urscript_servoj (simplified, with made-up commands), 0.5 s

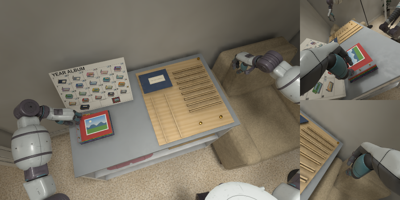R joints 151 64 -103 96 77 -65 28, 845 -427 174, 4 -12 -99, 100 8 3, 13, tips 21 42 154, 30 75 154, 6 75 154. L joints 124 67 -71 64 122 -100 -83, 739 588 120, 1 -4 -100, -7 100 -4, 13, tips 21 -41 153, 30 -75 154, 6 -75 154. Torso joints 242. Base. Camera 320 239 1080, 43 -9 -90, -22 -98 0
right: servoj([2.6333, 1.1225, -1.7935, 1.6758, 1.3407, -1.1381, 0.4914])
right: rq_move(227)
right: set_thumb([0.021, 0.042, 0.154])
right: set_index([0.030, 0.075, 0.154])
right: set_middle([0.006, 0.075, 0.154])
left: servoj([2.1663, 1.1771, -1.2475, 1.1086, 2.1306, -1.7472, -1.4495])
left: rq_move(227)
left: set_thumb([0.021, -0.041, 0.153])
left: set_index([0.030, -0.075, 0.154])
left: set_middle([0.006, -0.075, 0.154])
set_torso([0.242])
set_base([0.000, 0.000, 0.0000])

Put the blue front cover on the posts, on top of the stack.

right: servoj([2.6346, 1.1225, -1.7931, 1.6756, 1.3412, -1.1388, 0.4910])
right: set_index([0.030, 0.076, 0.154])
left: servoj([2.1855, 1.1763, -1.2632, 1.1067, 2.1356, -1.7518, -1.4459])
left: rq_move(226)
left: set_thumb([0.021, -0.041, 0.154])
left: set_index([0.030, -0.074, 0.154])
left: set_middle([0.006, -0.074, 0.154])
set_torso([0.241])
